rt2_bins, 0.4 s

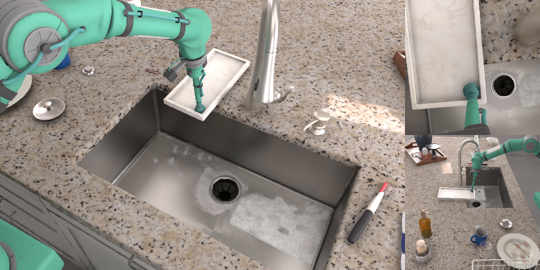R 725 -177 257, 12 -3 -99, 0 -100 3, 40. Camera 59 -529 1019, 58 30 -76, 46 -89 0

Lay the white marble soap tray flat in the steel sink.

0 146 133 141 128 128 128 0
